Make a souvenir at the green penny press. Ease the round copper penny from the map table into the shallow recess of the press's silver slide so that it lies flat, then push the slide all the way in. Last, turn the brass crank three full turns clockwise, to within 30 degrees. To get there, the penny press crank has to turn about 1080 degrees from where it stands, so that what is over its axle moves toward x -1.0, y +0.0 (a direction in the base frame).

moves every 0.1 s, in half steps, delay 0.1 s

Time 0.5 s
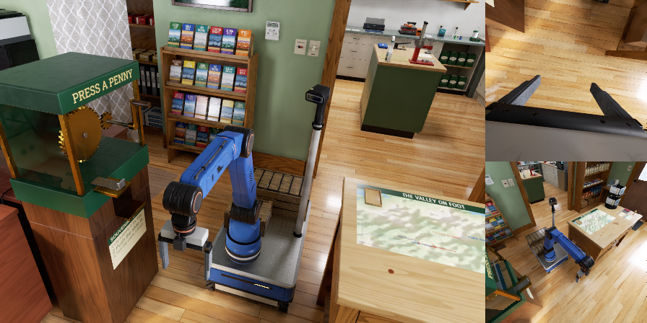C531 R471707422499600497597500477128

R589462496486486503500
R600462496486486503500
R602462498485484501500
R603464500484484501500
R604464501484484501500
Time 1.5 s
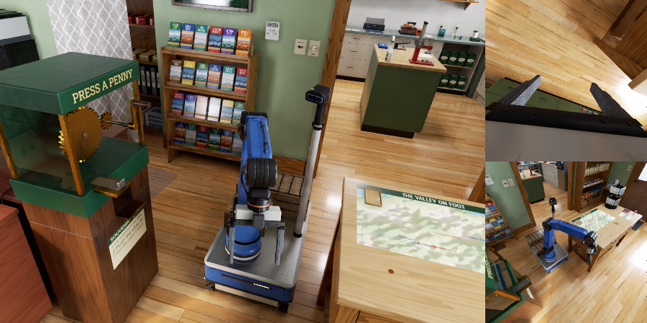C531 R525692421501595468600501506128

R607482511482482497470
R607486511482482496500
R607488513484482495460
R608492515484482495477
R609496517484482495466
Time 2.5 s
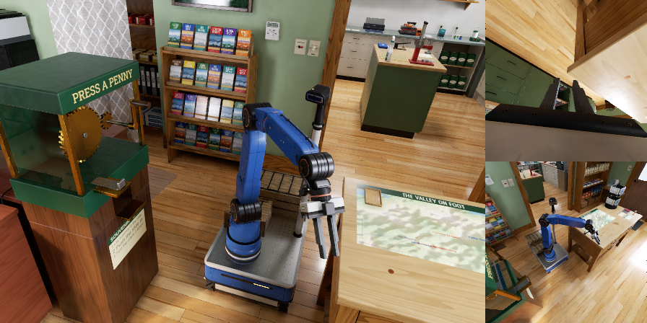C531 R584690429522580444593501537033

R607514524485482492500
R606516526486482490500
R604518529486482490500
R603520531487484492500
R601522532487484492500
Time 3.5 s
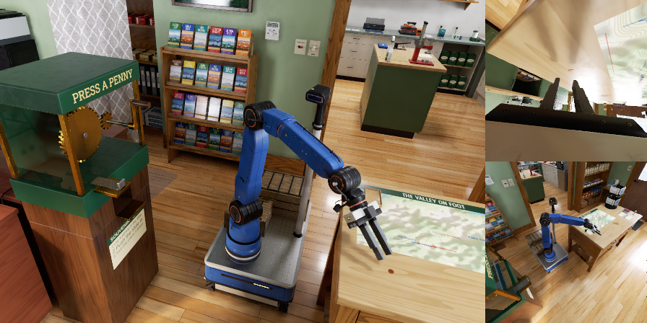C531 R632701442547562437580500560033

hold
hold
R499496503
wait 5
R501494502
R499492503
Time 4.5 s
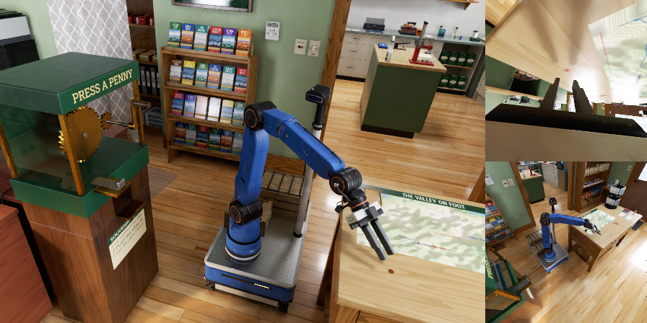C531 R632701442547562437580500560033

hold
hold
R503498501
R507504496
R513510487
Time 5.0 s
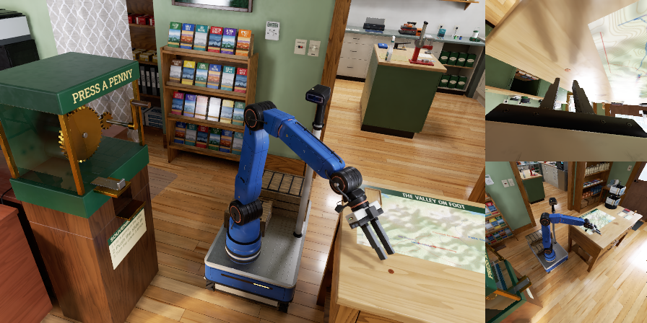C531 R633701442547562437580500560033

R522520476
R527528472
R518532479
R508526491
R502518499
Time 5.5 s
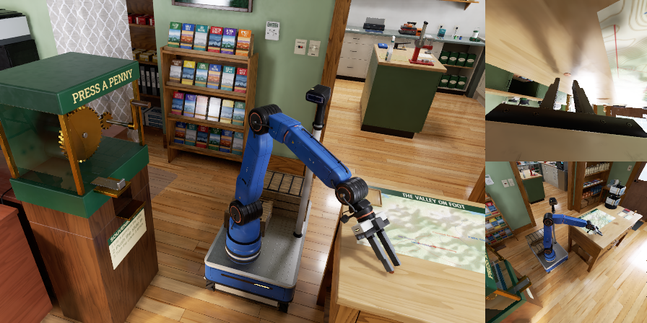C531 R638709436547562437580500560033

R501512502
hold
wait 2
R501500502500500500500
hold
hold
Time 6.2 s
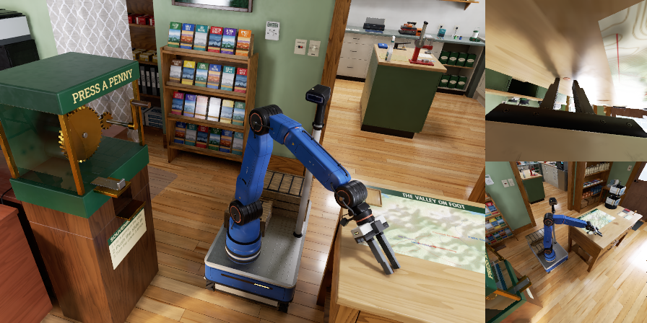C531 R638711436547561437580500560033

R501500502500500500483
hold
hold
hold
hold
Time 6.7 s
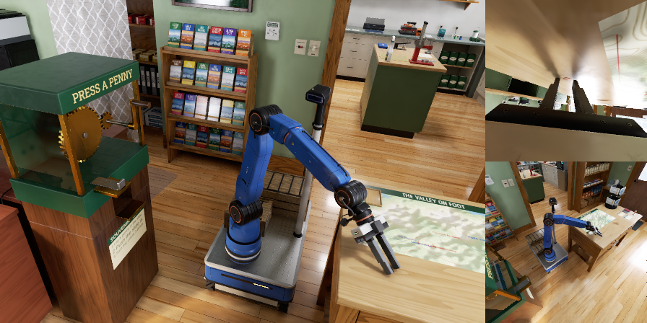C531 R638711436547561436580500560018

hold
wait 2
R499488503
R498474501
R492450501
R480436502500504500500
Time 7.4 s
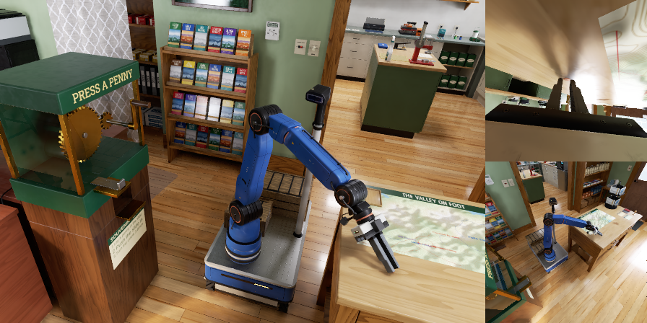C531 R637708436547561437580500560018

R453438505500508500500
R429452502500512500500
R406468504500516500500
R392480506501520502500
R386482511501522502500
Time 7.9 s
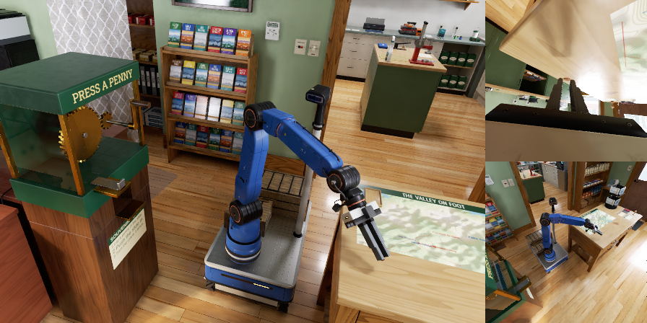C531 R620696437541561432586500551018

R386484512500522500500
R387484514500522500500
R385486517501524502500
R384486519501524502500
R387484521501524502500
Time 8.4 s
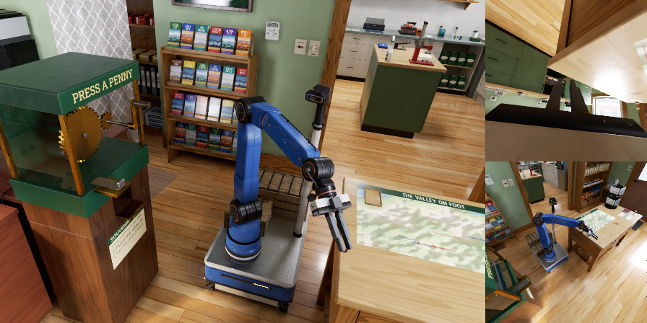C531 R589692440526562426594499533018

R388486524501526502500
R387486527501528502500
R387486529501528502500
R388486531501528502500
R389486535501528502500
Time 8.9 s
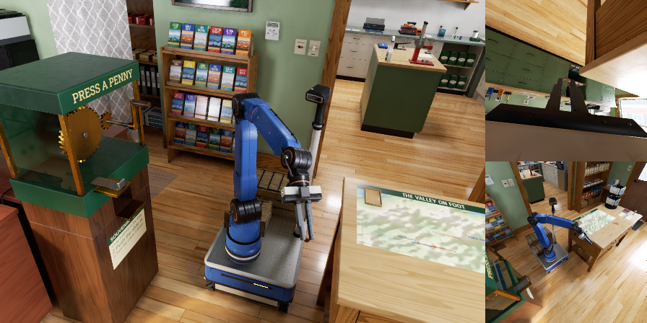C531 R558689447508562422600500510018

R390484536501530502500
R388486537501532502500
R389486539501532502500
R392486542501532502500
R391486545500534500500
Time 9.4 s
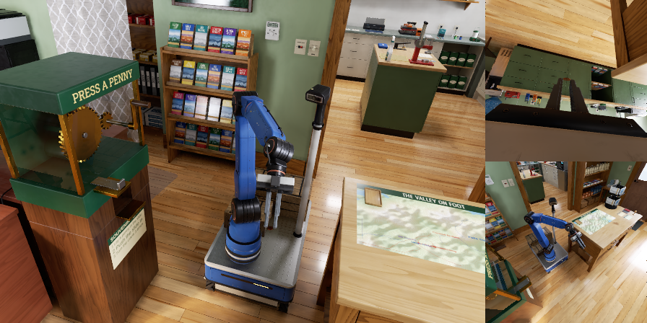C531 R527686457487562423598500483018

R391486545502536499500
R391486545503536501500
R391488547501538502500
R392488548501540502500
R391488547501540502500
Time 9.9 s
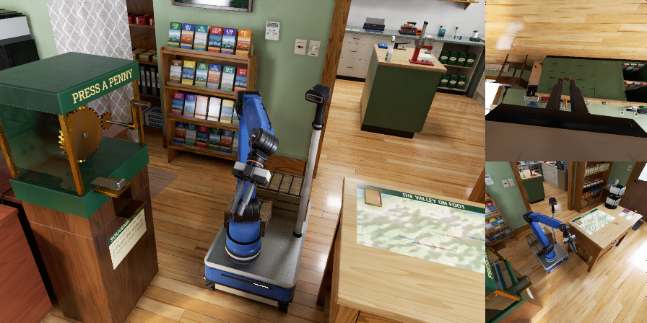C531 R497684469463563432588499452018

R393490546501540502500
R393490546501540502500
R395492545503540501500
R397492545503540501500
R396492543501540502500
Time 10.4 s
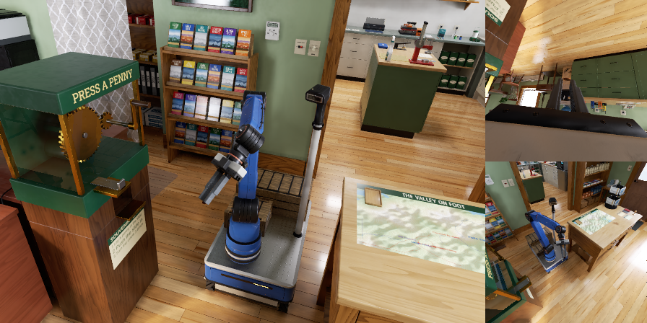C531 R468682482442564449565500424018

R394492542501540502500
R392494544500540500500
R392496544501538502500
R392496542501538502500
R394496542501538502500
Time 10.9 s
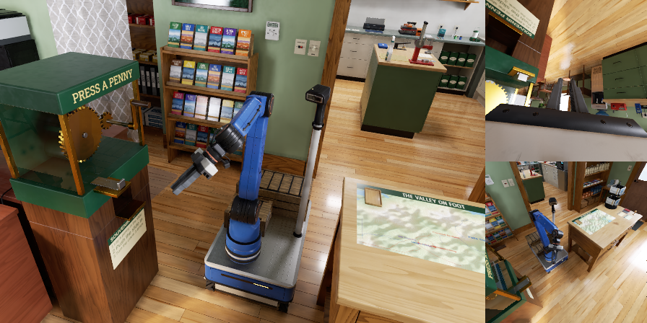C531 R439681493428564473535500406018

R392498542501536502500
R394498543501534502500
R394500543501534502500
R397500545501534502500
R397500547501532502500
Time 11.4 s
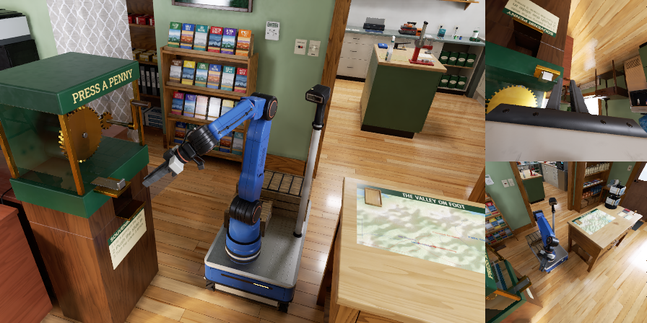C531 R410682505424564497504500400018

R397498547501530502500
R399500546500528500500
R411502544500526500500
R427500539501522502500
R450498527501514504500
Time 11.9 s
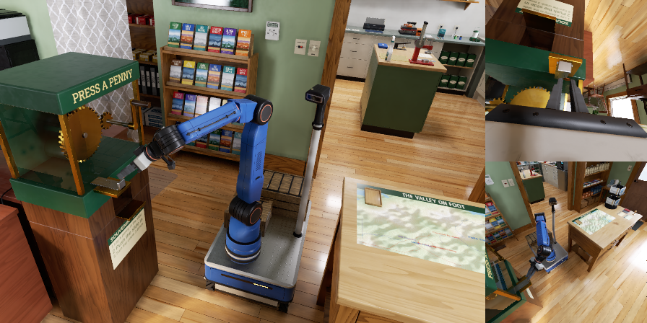C531 R384683518426565516478500402018

R470498516501508502500
R487496506
hold
R503494501501500502500
hold
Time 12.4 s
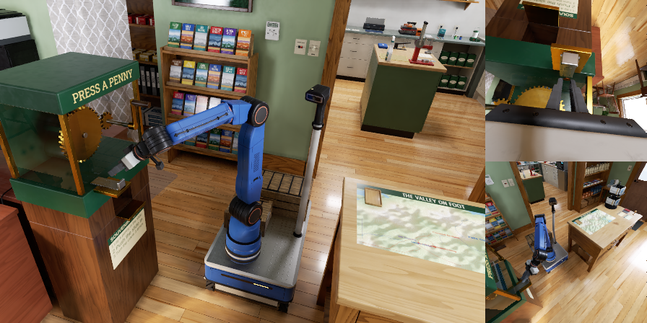C531 R378684520426565520473500404018

hold
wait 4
R504494501
hold
R504494501
hold
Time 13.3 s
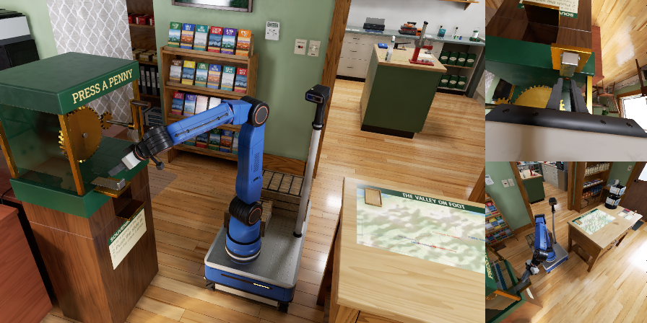C531 R378683520426564521473500404018

hold
R499504503
R493512504
R485522505
R483530506
R485534505
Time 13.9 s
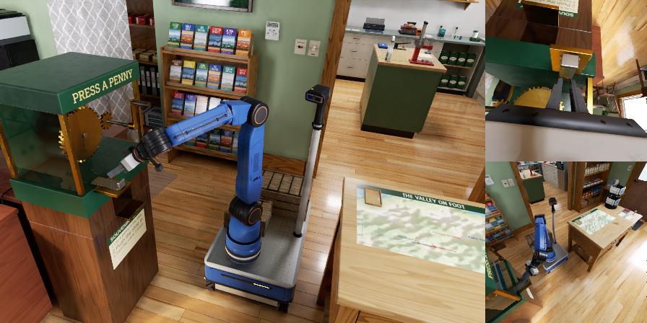C531 R376688521426564521473500404018

R489530504
R495524504
R501518502
R503512501
R503506501
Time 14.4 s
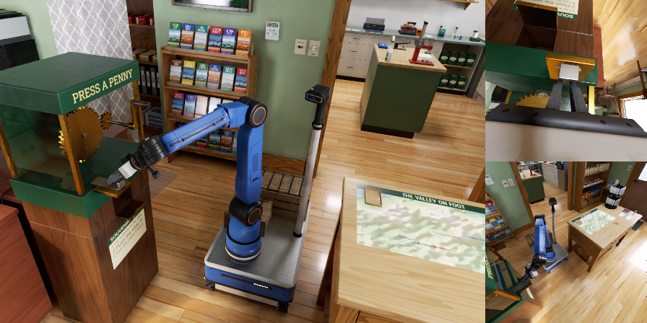C531 R373696521426564521473500404018

hold
hold
R503498501500500500510
hold
hold
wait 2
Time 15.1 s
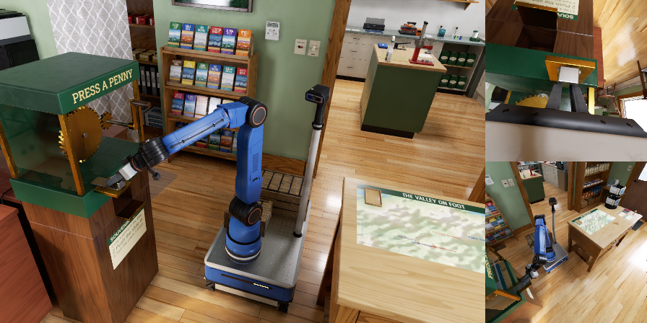C531 R373696521426564521473500404028

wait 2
R504490501
R508480499
R522464497
R537454492
R553454487
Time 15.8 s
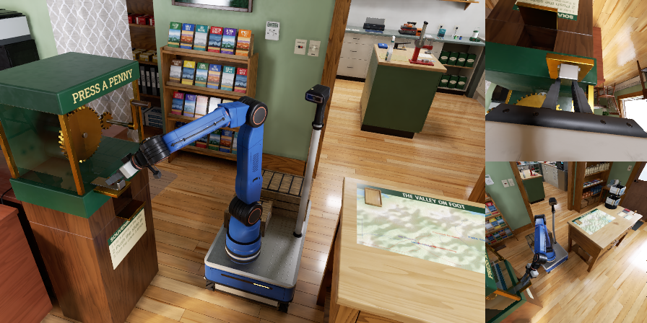C531 R376692521426564521473500404028

R563464486500500500488
R565488485
R559512487
R539532491
R518540496499500498500
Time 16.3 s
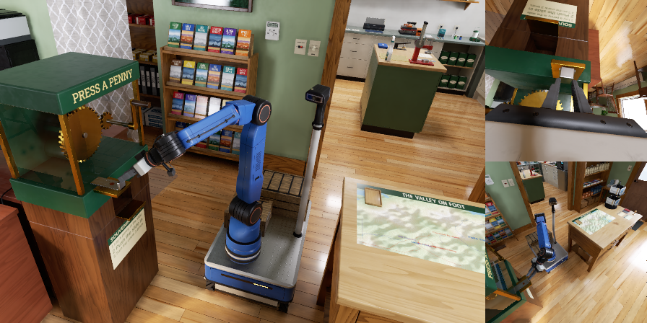C531 R391689517426564521473500404026

R504536501
R501522502
R501508502
hold
hold
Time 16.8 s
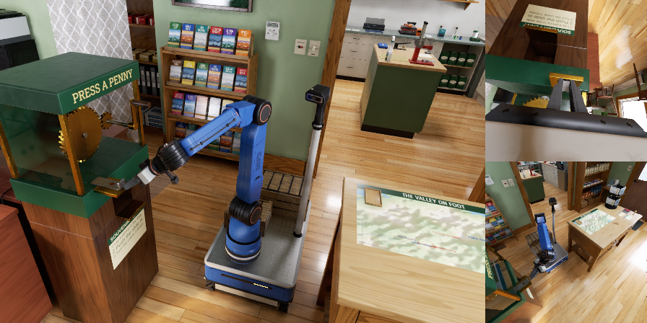C531 R392696516426564521473500404016

hold
hold
hold
R501496502
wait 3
R495496504
R485494505
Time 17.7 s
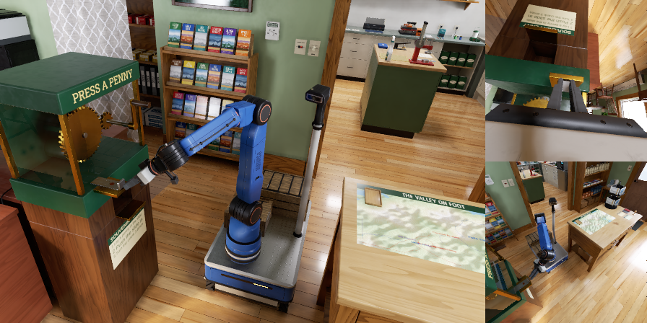C531 R392696516426564521473500404016

R477494508
R473494509
R464494512
R454494515
R449496517
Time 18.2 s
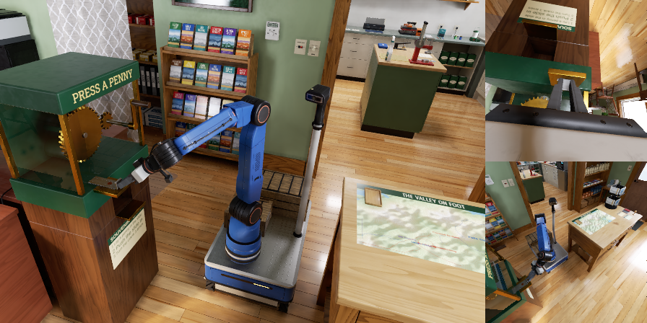C531 R383696519427565521473500404016

R448496515
R448496515
R453494516
R464496512
R475494508
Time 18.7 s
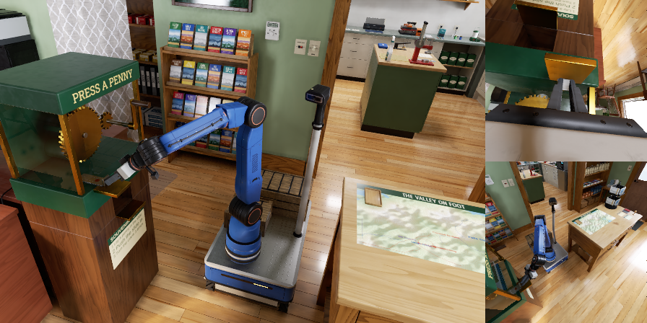C531 R370696523427565521473500404016

R482494508
R487496506
R495496504
hold
hold
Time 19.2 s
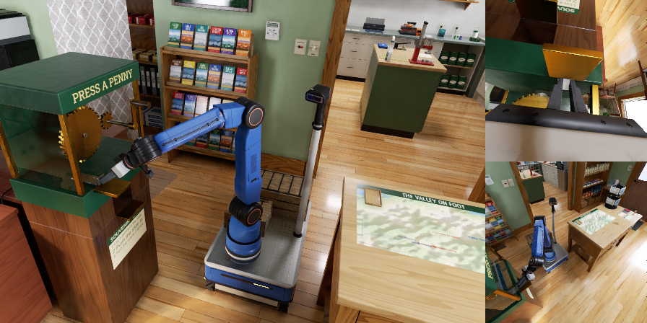C531 R366696524427565521473500404016

R507492502
R519488500
R542478501
R564468502
R580454512
R583444523500500500506
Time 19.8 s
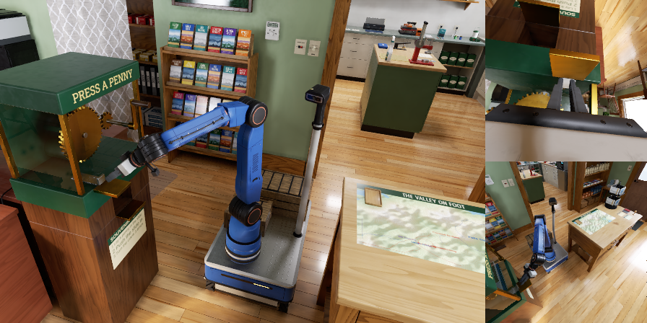C531 R376691524426564521473500404016

R576434540
R566432552500500500519
R554428562
R546426569499502498513
R543426572
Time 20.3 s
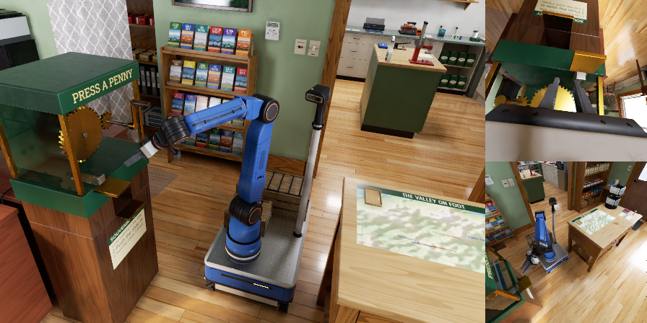C531 R394674536426564520473500404047

R541426573500500500504
R542426570
R543426572
R542426570
R541426573
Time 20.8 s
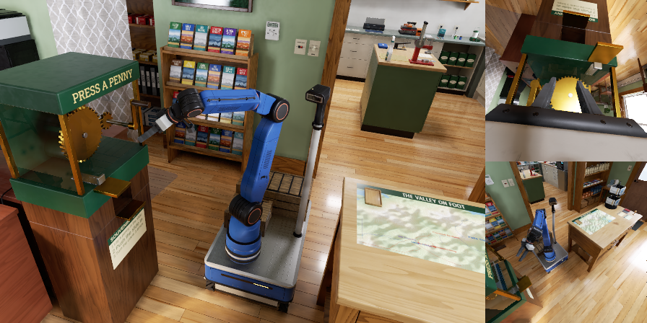C531 R405655556426565520474499404052

R537428572
R530430572
R514438569
R495450563
R470468550
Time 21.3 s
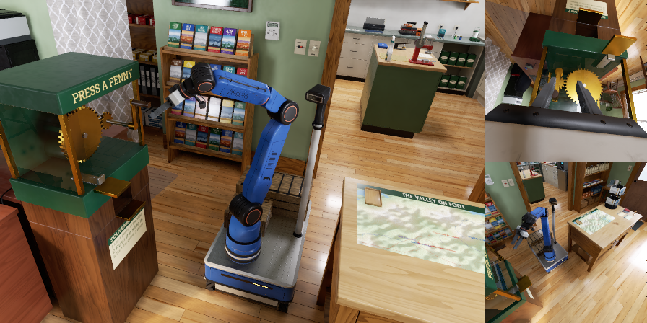C531 R412637574426565520474499404052

R449484538503502501500
R438496529
R438502523
R445504518
R452504514
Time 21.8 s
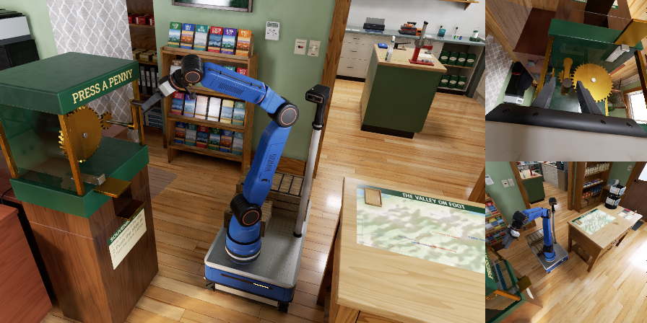C531 R397636583427565521473500404052

R466502511
R478502509
R491498505
hold
hold
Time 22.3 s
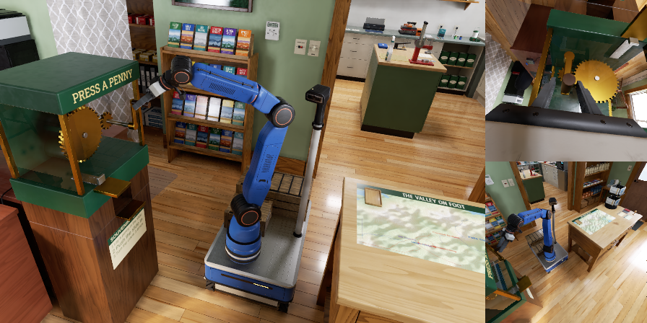C531 R390637585427565521473500404052

hold
hold
hold
hold
R503496503500500500464
hold
R503496501
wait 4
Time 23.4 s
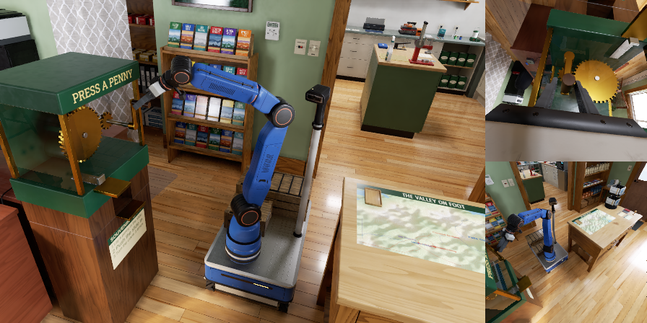C531 R390637585426564521473500404025

hold
R505496509
R507498521
R515504546
R521516571
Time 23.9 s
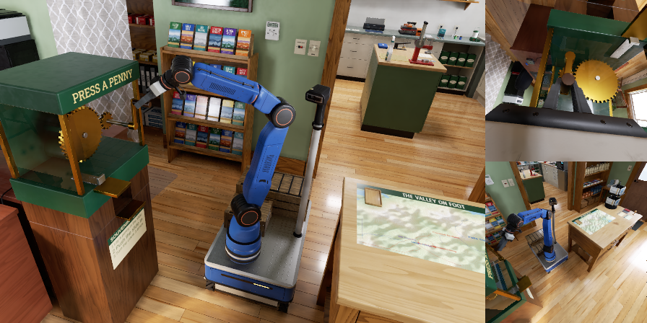C531 R391637588426564520473499404026

R525536589
R526558592
R524576585
R519592572
R515604552
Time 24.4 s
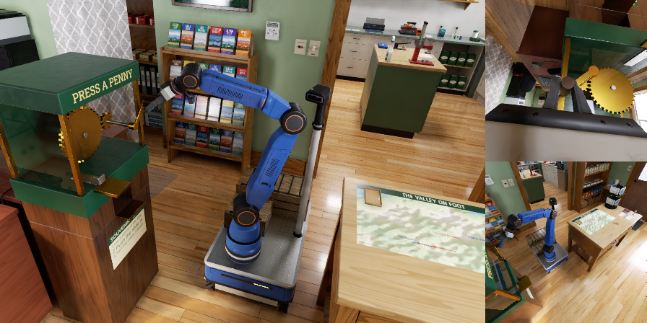C531 R396653608426564520473499404026

R509614535
R505620515
R501618496
R494616477
R488610458
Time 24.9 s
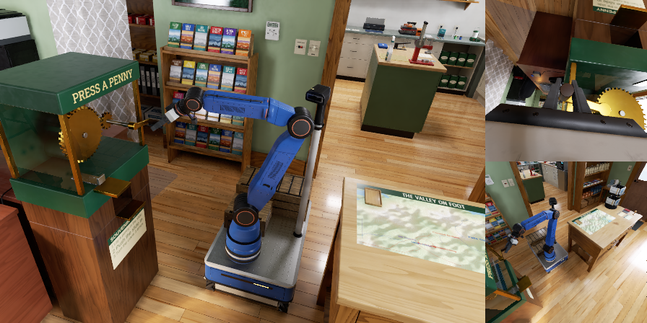C531 R397682610426564521473500404026

R484596438
R478584421
R474562408
R472540396
R470512390
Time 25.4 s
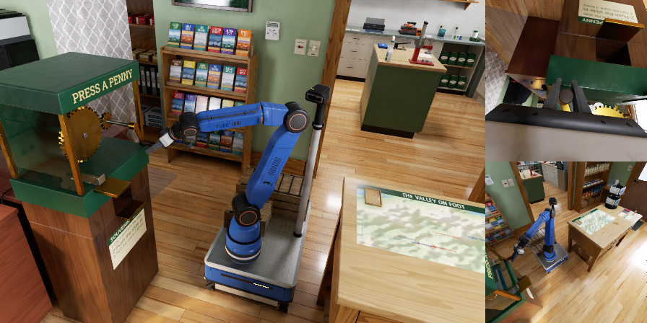C531 R391702590426564520473499404026

R469484386
R470458392
R474436401
R477416417
R481400430
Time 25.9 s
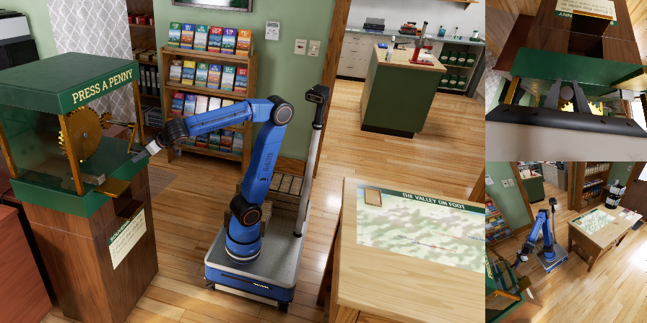C531 R384692565426564521473500404026

R487390447
R491380467
R497376486
R504372505
R509374527
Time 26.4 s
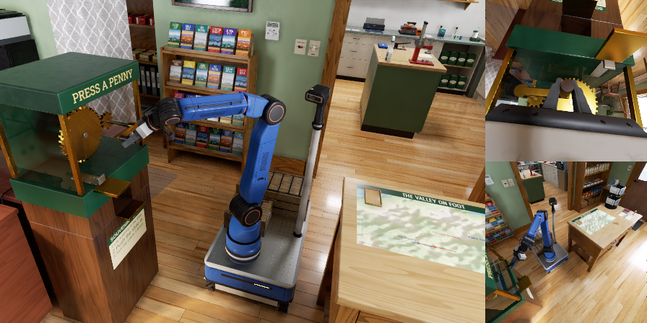C531 R382664557427565521473501404026

R516380547
R520392567501500504500
R526406584
R530426602
R533450613
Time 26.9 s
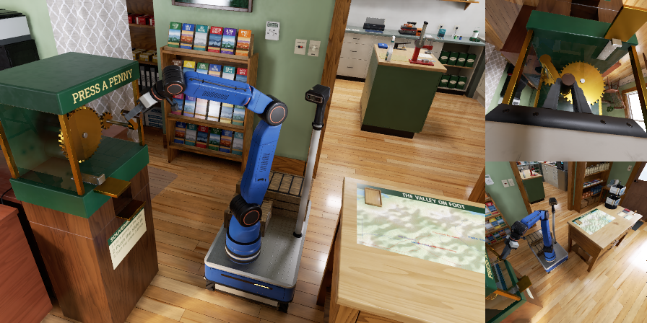C531 R386639573427565519473498404026

R535482617
R535510617
R533534613
R530558602
R525578589
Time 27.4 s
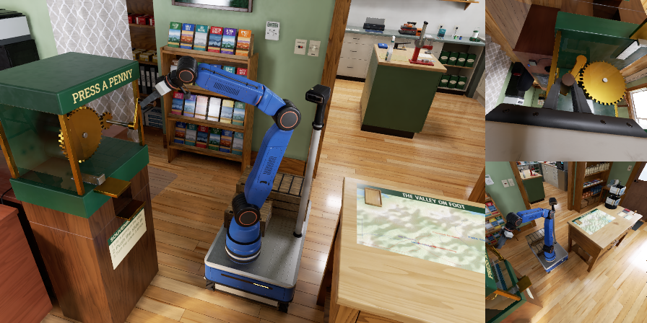C531 R394643600426564519473498404026

R522592573
R518602555
R513610538
R506616519
R502620499
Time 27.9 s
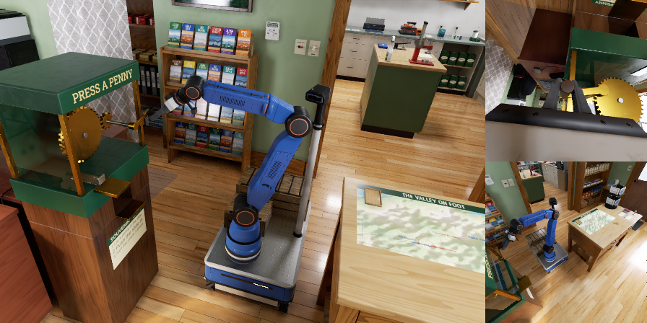C531 R397668612425563520473499404026

R496618480
R491612461
R485602442
R479588425
R475568411
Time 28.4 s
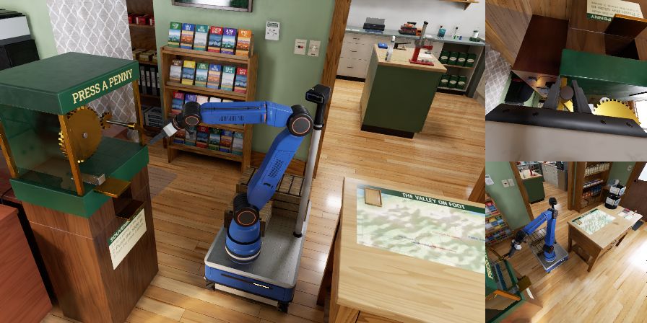C531 R394696601426564520473499404026

R472546397
R470518390
R469490388
R470462392
R473440399
